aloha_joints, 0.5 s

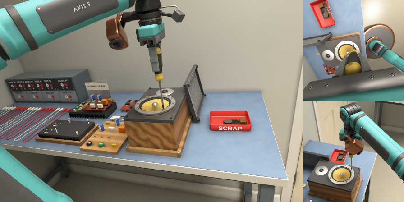R joints 36 -22 101 0 100 -128, 347 -203 310, 1 0 -100, -100 -5 -1, 33. Camera -232 -413 476, 84 36 -42, 33 -93 -15
[0.623, -0.386, 1.770, 0.008, 1.750, -2.242, 0.30]

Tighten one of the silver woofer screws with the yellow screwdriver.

[0.624, -0.388, 1.783, 0.008, 1.741, -2.408, 0.21]
